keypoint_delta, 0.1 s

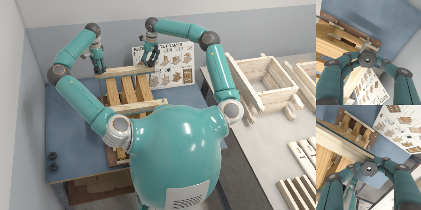R 19 989 1152, -2 100 0, 66 1 75, 32, tips 0 -25 145, 12 19 145, -12 28 146. L -250 991 1079, 1 100 0, -63 0 78, 34, tips 0 26 145, 12 -27 147, -12 -25 147. Base. Camera 1360, 5 76 65, 100 -7 0

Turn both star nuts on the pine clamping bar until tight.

R506500496509501516496501480t500521492i500490496m500480494 L500499498514500493485500509t500477491i500520494m500518494 B500500500
